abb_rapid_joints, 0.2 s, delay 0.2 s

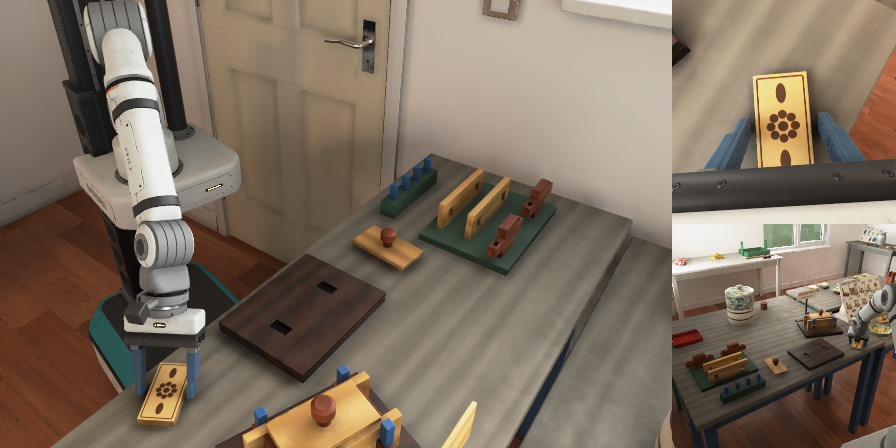R joints 19 44 90 -29 23 49, 700 -269 17, 34 -32 -88, -69 -72 0, 69. Torso joints 409. Base. Camera 1290 -425 723, -62 52 -58, 64 77 0
MoveAbsJ [19.3,43.6,90.0,-29.1,23.0,49.0], vmax, fine, tool0;
g_MoveTo 69.0;
Set_torso [408.9];
Set_base [0.0,0.0,0.0];

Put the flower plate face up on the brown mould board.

g_MoveTo 30.6;
